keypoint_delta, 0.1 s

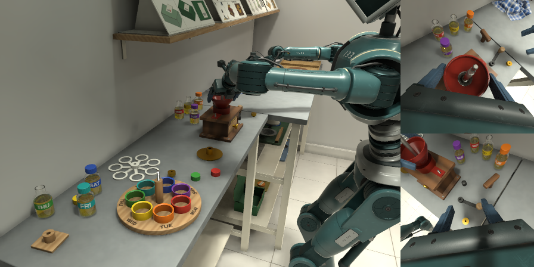R 230 412 1421, -60 76 -25, -38 0 93, 63. L 93 401 1228, -18 73 66, 97 1 25, 97. Base. Camera 547, 0 42 91, 100 -1 0

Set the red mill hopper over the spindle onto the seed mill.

R500500500 L500500500511501502488501496 B500500500
